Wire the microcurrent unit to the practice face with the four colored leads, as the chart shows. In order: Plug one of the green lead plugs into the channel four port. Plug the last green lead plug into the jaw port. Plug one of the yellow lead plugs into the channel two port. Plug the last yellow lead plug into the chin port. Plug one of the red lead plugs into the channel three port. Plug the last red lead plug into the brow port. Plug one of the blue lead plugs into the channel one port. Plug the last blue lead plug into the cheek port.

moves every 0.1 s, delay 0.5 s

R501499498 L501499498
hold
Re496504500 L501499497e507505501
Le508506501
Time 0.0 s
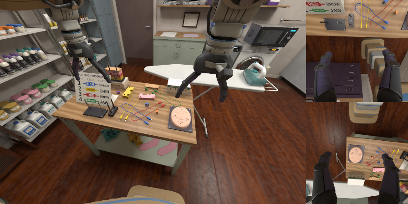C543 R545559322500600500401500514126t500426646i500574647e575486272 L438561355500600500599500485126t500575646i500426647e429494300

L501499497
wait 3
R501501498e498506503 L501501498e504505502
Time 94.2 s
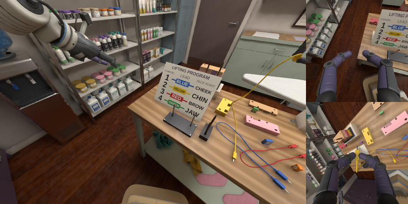C543 R621528337482582555529558424005t500490645i500511646e622491247 L462543353527570566592500462027t500522646i500479646e394497285

R495482494516496482500t500526485i500462475e514514487
R495483494515497482500t500523487i500466478e511512489
R494483494515498481500t500518491i500472484e509511492
R494483494515499481500t500514494i500478489e508511494
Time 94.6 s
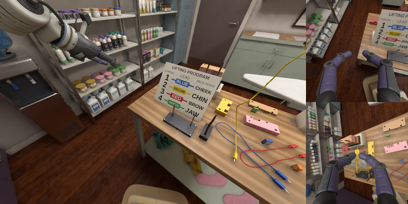C543 R621521337493572569554561442005t500490645i500511646e627494241 L462543353527570566592500462027t500522646i500479646e394497285

R494483494514499481500t500512495i500480491
R494482493513499481500
R493480492514500480500t500513494e504506499
R492479491514501481500e502504502
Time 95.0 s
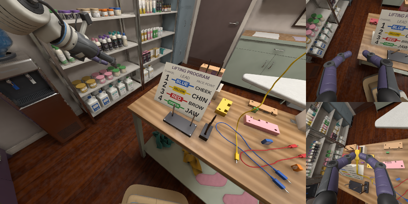C543 R620514335506554584573555459005t500489645i500511646e633499234 L462543353527570566592500462027t500522646i500479646e394497285

R491478491514502481500
R490476489513503482500i500480490
R489474488513504482500
R488470486514504482500
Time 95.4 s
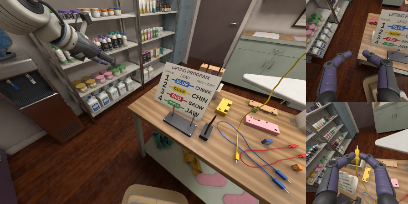C543 R618506333518533593587540470006t500489646i500511646e636503231 L462543353527570566592500462027t500522646i500479646e394497285

R487468486514504483500t500515494i500478489
R488466487514504484500t500513494i500480490
R490466489512504487500t500516492i500476487
R494472493509503492500t500519490i500472484e492490500
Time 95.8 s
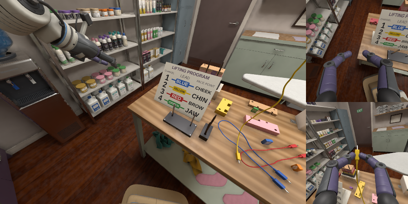C543 R615496330526508596594520473006t500489646i500511646e636503231 L462543353527570566592500462027t500522646i500479646e394497285

R498477496506502496500t500513494i500480490
R500482498504501498500
R500484498503500499500
R499486498502500499500
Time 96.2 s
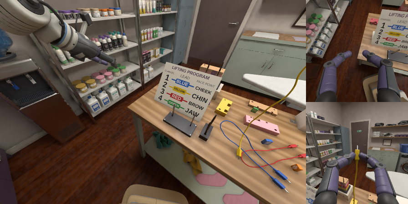C543 R610483325530482594595503470006t500489646i500511646e633498231 L462543353527570566592500462027t500522646i500479646e394497286

R499485498502500499500
R499480499
R499474499
R499467498
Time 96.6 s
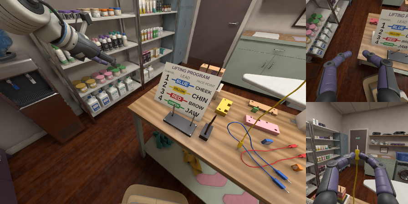C543 R609473323532473591595500467006t500489646i500511646e631495231 L462543353527570566592500462027t500522646i500479646e394497285

R499462498e495494505
R499457498e493493508
R499456499t500514494i500478489e490491510
R499456498t500517492i500474486e488489508
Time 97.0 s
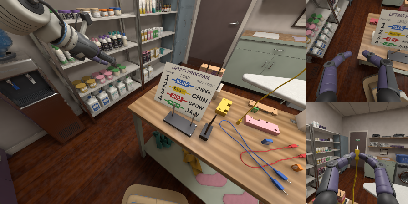C543 R609466323531471591594500467006t500489646i500511646e631495231 L462543353527570566592500462027t500522646i500479646e394497285

R499459498t500520490i500470483e488489509
R499463498t500523488i500467480e488491510
R499470499t500525486i500464476
R497482499t500528484i500461473
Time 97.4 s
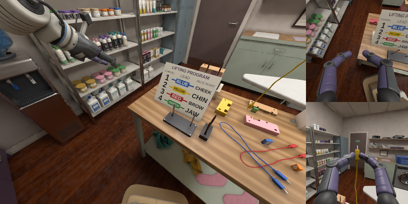C543 R609448323531472591595500467006t500489646i500511646e626491233 L462543353527570566592500462027t500522646i500479646e394497285

R494491498501499500500t500525486i500464476
R492497499500498500500t500523488i500467480
R490498500499497500500t500517492i500475486
R487499501498497500500t500512494i500480490
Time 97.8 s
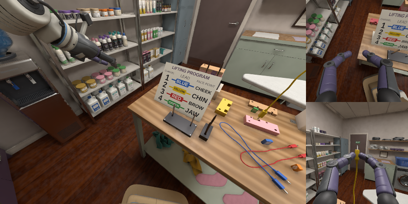C543 R609435323531472591595500468006t500489646i500511646e622487236 L462543353527570566592500462027t500522646i500479646e394497285

R484499501498497500500
R481498501497496501500 L501501497498497497500
R479498502497495501500 L504503495496494494500
R476498502497494500500 L507506492493491491500
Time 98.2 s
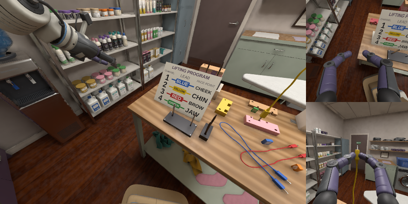C543 R606431324529472592595500470006t500489646i500511646e619485237 L462543353527570566592500462027t500522646i500479646e394497285

R473499503497493500500 L510508490490488488500
R471499504497492501500 L512509489488485486500
R468498504497492501500 L513511488488483485500
R466498504497491500500 L512511488488482485500
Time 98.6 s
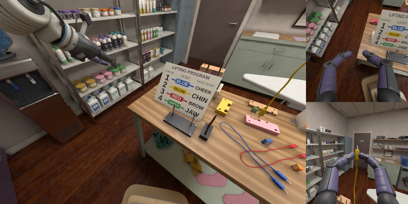C543 R599431325524476594597499475006t500488646i500511646e615482238 L463544352527570566594496466027t500522646i500479646e395497286

R464499505498491500500 L511511488487482485500
R464499505498490500500 L512511488487483486500
R467499505498491500500 L512510489488484487500
R479498502499494500500 L508506492492489492500
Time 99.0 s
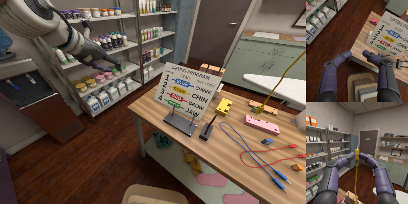C543 R586431327514481597599499486006t500488646i500511646e610479240 L468548348528575560596473488027t500522646i500479646e398497288

R491498499
hold
hold
hold
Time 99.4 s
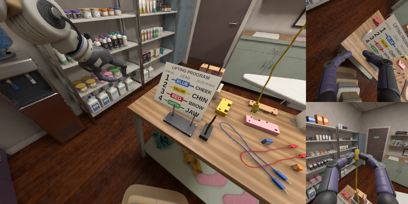C543 R573432330502484599600499498006t500488646i500511646e606478242 L472553344530579554589457515027t500522646i500479646e400497291

hold
R486499501500496501500 L505504494495493494500
R471499504500492501500 L510508490490485489500
R462499506501490501500 L512511488487481488500e510500506
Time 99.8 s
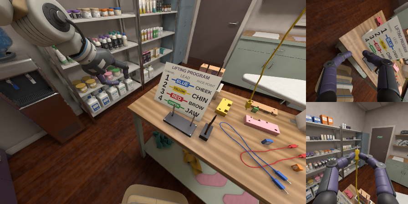C543 R569431330499484599600499501006t500488646i500511646e604477243 L474554343530580552586453523027t500522646i500479646e402497292

R462499506501490500500 L512511488486480488500e511499506
R463498505502490500500 L513511488486480488500
R465498504503490501500 L513511487487481489500
R465499505503490501500 L513511488487481490500
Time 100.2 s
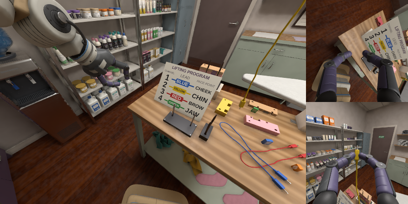C543 R565431331495484599600500505006t500488646i500511646e604477244 L475555342531581550581450531027t500522646i500479646e402497292

R467499505503491501500 L513510488487481490500
R469499504503492501500 L512511488486480490500
R471499503504492501500 L512511488486479490500
R475499503504493501500 L512511488486480491500
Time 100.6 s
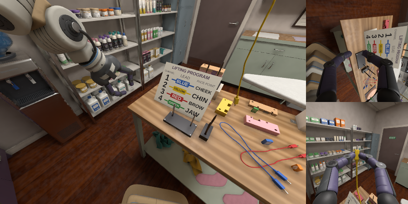C543 R549431334481483597598500519006t500488646i500511646e600477248 L480561337531585543558447562027t500522646i500479646e406498295

R477500503503494501500 L513512488486479492500
R480499502503495501500 L514512489486479492500
R482499502503495501500 L515512490486479492500
R485499501503496501500 L516512492486480493500e514506508
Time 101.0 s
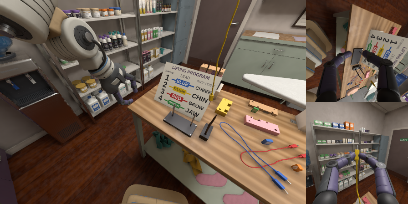C543 R535431337470479593595501531006t500488646i500511646e596478253 L485566332533588535530455584027t500522646i500479646e410499298

R488499501503497500500 L518513495486480494500e517507509
R491499500502498500500 L522514501487480495500
R494499500501498500500 L524514505489482495500
R496499499 L520511506492487496500
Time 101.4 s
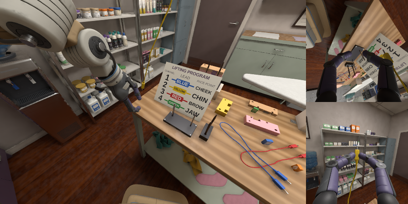C543 R525431338463474589592501538006t500488646i500511646e594479257 L491571327534590527498472596027t500522646i500479646e414502302

R498499498501499500500 L514508505494491497500
L507503503
hold
hold
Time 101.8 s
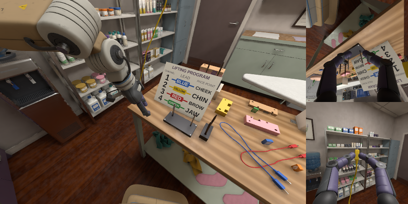C543 R520431339460472587591500542006t500488646i500511646e592480260 L499578327534592519468492594027t500522646i500479646e421505306

hold
L499499499500499500500
hold
hold
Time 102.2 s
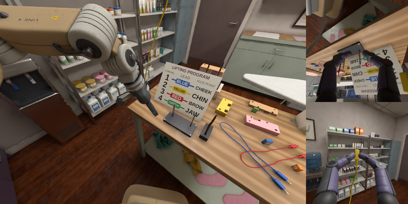C543 R519431339459471586590499543006t500488646i500511646e592480260 L505581329535592516458500591027t500522646i500479646e427509309

hold
hold
hold
hold
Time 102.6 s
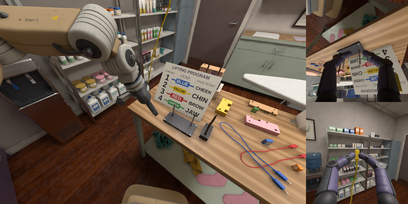C543 R519431339459471586590499543006t500488646i500511646e592480260 L504581329535592516457500590027t500522646i500479646e427509309

hold
hold
hold
hold
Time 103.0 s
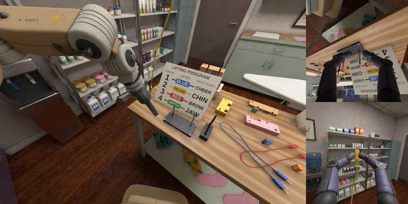C543 R519432339459471586590499543006t500488646i500511646e592480260 L504581329535592516457500590027t500522646i500479646e427509309

hold
hold
hold
hold
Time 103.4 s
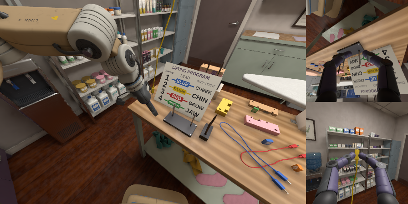C543 R519431339459471586590499543006t500488646i500511646e592480260 L504581329535592516457500590027t500522646i500479646e427509309

hold
hold
hold
hold
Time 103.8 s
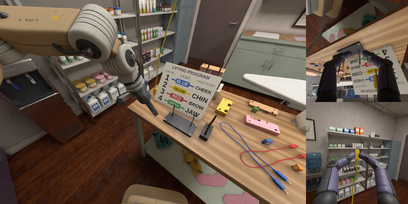C543 R519431339459471586590499543006t500488646i500511646e592480260 L504581329535592516457500590027t500522646i500479646e427509309

hold
hold
hold
hold
